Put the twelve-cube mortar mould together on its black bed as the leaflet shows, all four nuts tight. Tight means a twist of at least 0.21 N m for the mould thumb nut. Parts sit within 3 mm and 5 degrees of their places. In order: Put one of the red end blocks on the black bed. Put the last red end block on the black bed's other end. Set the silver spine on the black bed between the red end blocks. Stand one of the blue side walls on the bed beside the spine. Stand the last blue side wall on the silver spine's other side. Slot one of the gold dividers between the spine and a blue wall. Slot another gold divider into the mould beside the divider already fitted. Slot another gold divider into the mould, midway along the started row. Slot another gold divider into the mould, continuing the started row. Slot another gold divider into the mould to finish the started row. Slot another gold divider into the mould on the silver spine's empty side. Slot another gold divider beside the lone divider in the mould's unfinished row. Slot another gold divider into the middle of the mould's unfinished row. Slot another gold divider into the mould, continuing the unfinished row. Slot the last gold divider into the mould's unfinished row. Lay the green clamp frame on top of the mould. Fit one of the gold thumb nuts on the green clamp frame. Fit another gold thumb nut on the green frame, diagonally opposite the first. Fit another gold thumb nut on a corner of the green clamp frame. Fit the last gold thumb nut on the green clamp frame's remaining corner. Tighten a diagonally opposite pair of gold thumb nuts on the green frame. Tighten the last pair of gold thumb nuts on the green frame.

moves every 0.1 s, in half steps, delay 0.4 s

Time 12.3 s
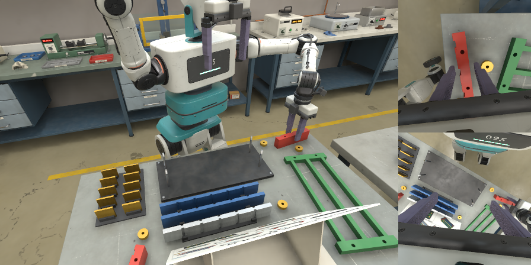C536 R524559419500600500584500555128e452508405 L604654441499600500535500406046e628573511

hold
hold
R500500500500500500460 L500500500500500500460
R500500500500500500460 L500500500500500500460
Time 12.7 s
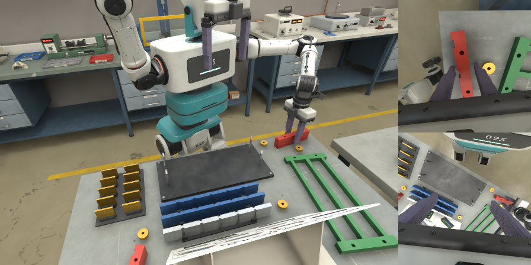C536 R524559419500600500584500555128e452508405 L603657441500600500535500406046e628575510

R500500500500500500460 L500500500500500500460
hold
R500500500500500500460
R500500500500500500460 L500500500500500500471
R500500500500500500475 L500500500
hold
R496500495500502500500 L500494500
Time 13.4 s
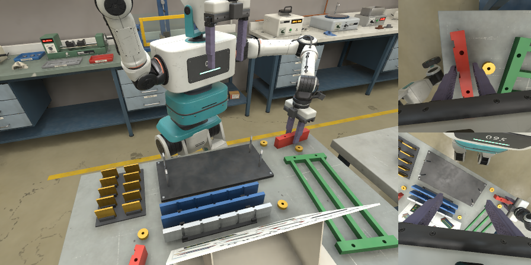C536 R524559419500600500584500555093e452508405 L603657441500600500535500406029e628575510

R488500486500504500500 L500486500
R474506471500508500500 L494466495498494499500
R459516452500514500500 L483442490500486497500
R448530439500516500500e445522474 L467426481501472498500e499468472
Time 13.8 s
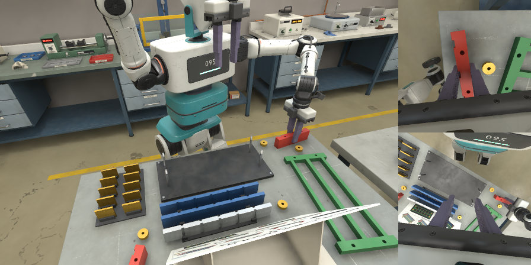C536 R524559419500600500584500555050e452508405 L603657441500600500535500406025e628575510

R446548435500518500500e440526473 L448422469500458500500e495464454
R446556438500518500500e440532473 L436424462500448500500e492464440
R446560438500518500500e443536473 L431428459500444500500e486464432
R448560436499518502500e446538475 L428436456499440502500e481464429
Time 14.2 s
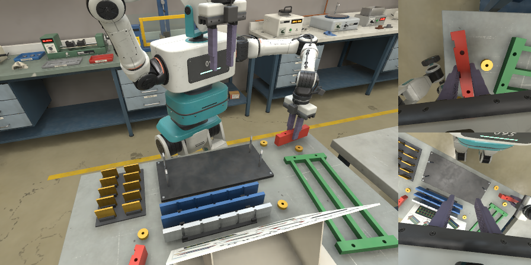C536 R519561413500600500587500549050e446510401 L602650440500600500540499408025e628573510

R449560438499518502500e448540479 L423450456499436502500e476466425
R448560439500518500500e449544482 L422466454500434500500e468470422
R446560438500518500500e449546485 L422482454500434500500e464476421
R446560438497518500500e452556477 L422494454499434502500e459482427
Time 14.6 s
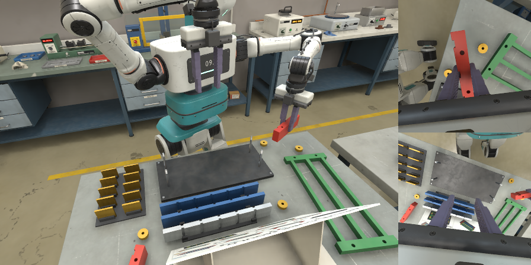C536 R507573398500600501593499537050e432517395 L589634432501600500571499430025e626565497

R448560439497518500500e455564477 L423498456499434502500e456484428
R449562438499518502500 L431502462499442502500e458488439
R449560438499518502500 L447508471498456499500
R448558439500518500500 L467510481497472500500
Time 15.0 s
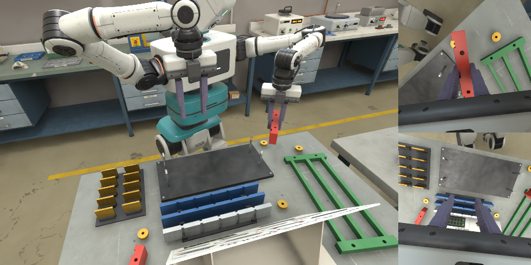C536 R495586384500600501597499523050e420527391 L571627422501600500596499473025e619558479

R448560439500516500500 L484506491499488502500
R449560438497516500500e470556497 L497502498
R449560438497518500500e473554500
R451556441499518502500e477550501 L500498500500500500500
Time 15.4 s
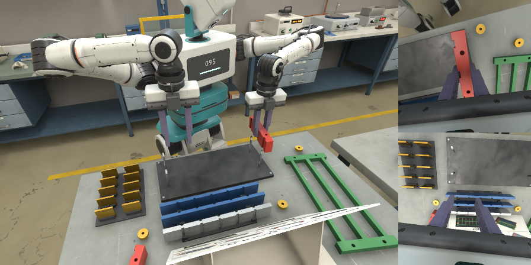C536 R484600370500600500600500509050e411540387 L557628413501600500599499516025e610555465

R455550447499516502500 L500496500
R465540459499512502500
R481526479
R492514491498502499500
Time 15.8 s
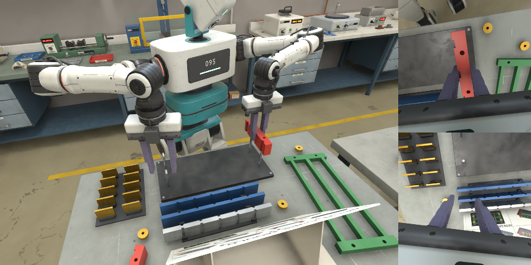C536 R472614356500600501600500496050e403553387 L555629412500600500598500522025e609556464

hold
hold
R502498501499500502500
hold
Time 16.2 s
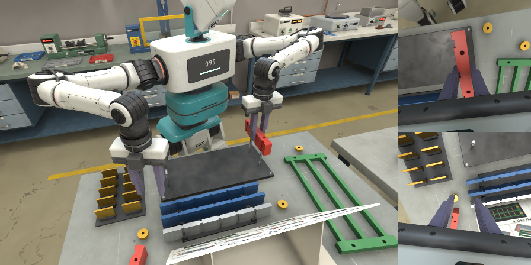C536 R464623347500600501599500487050e401559387 L555629412500600500598500522025e609556464

hold
hold
hold
L499496502
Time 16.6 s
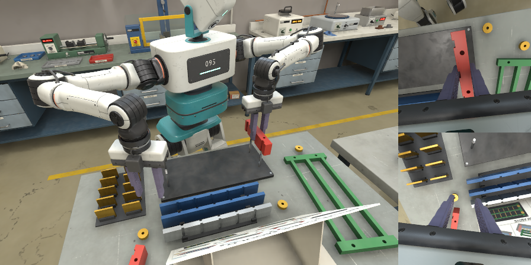C536 R464624347500600500599500487050e401559387 L555629412500600500598500522025e609556464

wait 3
L500498500
L499504502
L499508502499500502500
L500508500
L500508500
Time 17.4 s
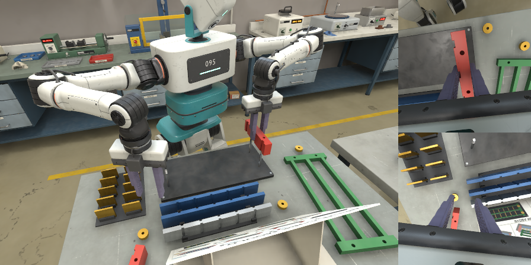C536 R464623347500600500599500487050e401559387 L555629412500600500598500522025e609556464

L499508502
L499508502
L500508500
L500508500
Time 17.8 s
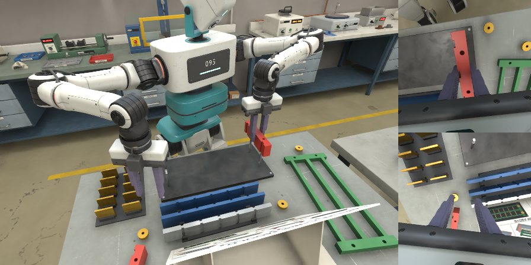C536 R464623347500600500599500487050e401559387 L555631412500600499598501522025e610558464

L500506500
L500504500
L497502500
hold
